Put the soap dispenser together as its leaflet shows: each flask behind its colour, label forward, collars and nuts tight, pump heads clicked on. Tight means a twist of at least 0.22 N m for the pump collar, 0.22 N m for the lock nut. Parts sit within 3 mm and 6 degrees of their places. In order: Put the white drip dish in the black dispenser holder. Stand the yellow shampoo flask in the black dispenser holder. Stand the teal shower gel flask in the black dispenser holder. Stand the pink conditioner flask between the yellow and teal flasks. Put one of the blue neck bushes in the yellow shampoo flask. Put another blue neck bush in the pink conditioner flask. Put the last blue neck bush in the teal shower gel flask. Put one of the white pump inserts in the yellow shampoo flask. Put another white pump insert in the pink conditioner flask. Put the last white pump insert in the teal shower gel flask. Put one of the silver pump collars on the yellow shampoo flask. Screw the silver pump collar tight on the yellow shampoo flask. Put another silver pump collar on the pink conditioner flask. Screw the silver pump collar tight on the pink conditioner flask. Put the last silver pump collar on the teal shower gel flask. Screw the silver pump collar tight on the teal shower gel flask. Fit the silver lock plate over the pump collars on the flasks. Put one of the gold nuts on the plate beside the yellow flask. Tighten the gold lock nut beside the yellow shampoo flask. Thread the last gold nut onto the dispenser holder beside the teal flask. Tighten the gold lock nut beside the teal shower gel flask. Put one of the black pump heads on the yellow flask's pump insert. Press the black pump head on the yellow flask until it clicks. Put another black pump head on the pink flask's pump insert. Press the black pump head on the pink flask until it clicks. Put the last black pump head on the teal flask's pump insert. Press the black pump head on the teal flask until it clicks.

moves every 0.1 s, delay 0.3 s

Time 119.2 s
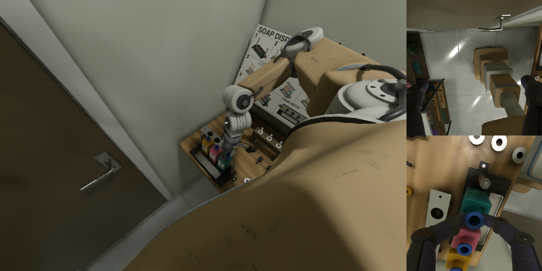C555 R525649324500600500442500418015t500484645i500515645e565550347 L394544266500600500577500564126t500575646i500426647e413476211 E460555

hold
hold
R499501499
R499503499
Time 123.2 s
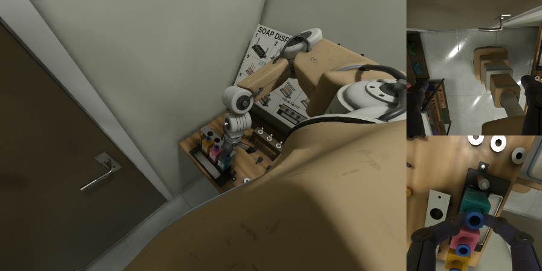C555 R525649324500600500442500418014t500485645i500516645e564550347 L394544266500600500577500564126t500575646i500426647e412476211 E460555

R500502498
hold
R500501498
hold
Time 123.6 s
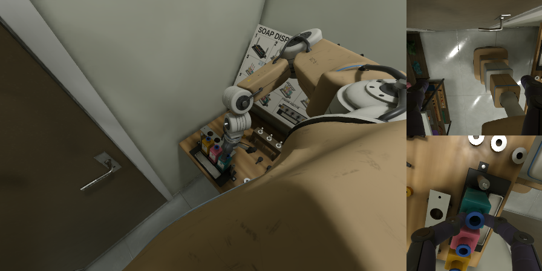C555 R525649324500600500442500418014t500485645i500516645e564550347 L394544266500600500577500564126t500575646i500426647e412476211 E460555

R500501499501500499500
hold
R500500498
R499499498
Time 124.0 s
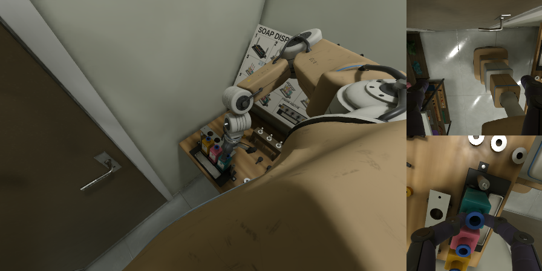C555 R525649324500600501442501418014t500485645i500516645e564550347 L394544266500600500577500564126t500575646i500426647e412476211 E460555

hold
R500499499
R501498499
R501499499
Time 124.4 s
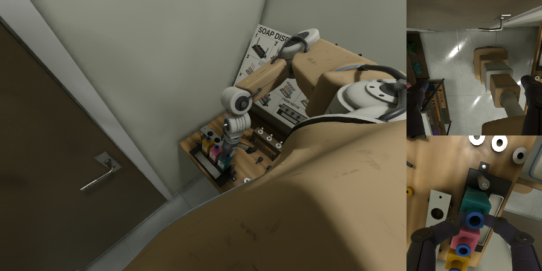C555 R525649324501600501442502418014t500485645i500516645e563550347 L394544266500600500577500564126t500575646i500426647e412476211 E460555

R500500499
R500501498
hold
R500500499
